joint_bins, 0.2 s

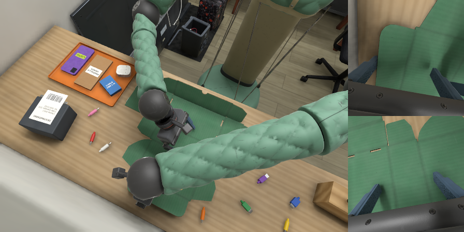R joints 42 26 -45 91 74 -84 -53, 798 -41 18, -7 55 -83, 99 12 0, 110. L joints 83 6 -104 50 96 -76 -39, 976 -54 33, -5 0 -100, -99 -11 5, 109. Torso joints 739. Base. Camera 1015 1 677, -38 -17 -91, -52 85 6

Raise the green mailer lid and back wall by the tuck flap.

128 128 128 128 128 128 128 255 131 131 130 135 127 126 132 196 128 128 128 128
